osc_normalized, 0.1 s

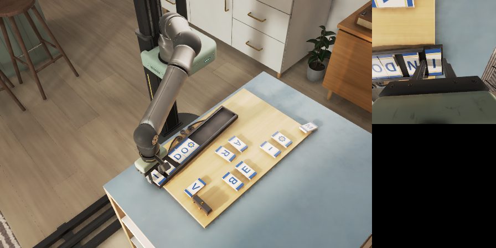R 496 -487 31, 0 0 -100, 7 -100 0, 43. Base. Camera 1140 -812 1091, -53 40 -75, 66 74 -7

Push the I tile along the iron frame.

[-0.003, 0.049, -0.002, 0.000, 0.000, 0.000, 0.22, 0.000, 0.000, 0.000]
